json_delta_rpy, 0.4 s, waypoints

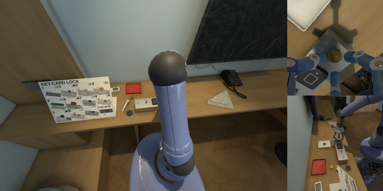R 453 -84 104, 0 0 -100, -97 -23 0, 36, tips 0 -26 146, 22 13 146, -22 13 147. Camera 15 142 702, 62 -8 -78, -12 -99 0

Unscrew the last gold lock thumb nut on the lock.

{"arm": {"position": {"x": 0.8, "y": -1.0, "z": -23.3}, "rotation": {"roll": -0.6, "pitch": -0.4, "yaw": 0.1}, "thumb": {"thumb_x": 0.0, "thumb_y": 0.8, "thumb_z": -0.1}, "index": {"index_x": 0.1, "index_y": 0.0, "index_z": -0.1}, "middle": {"middle_x": 0.0, "middle_y": -0.6, "middle_z": 0.0}}}
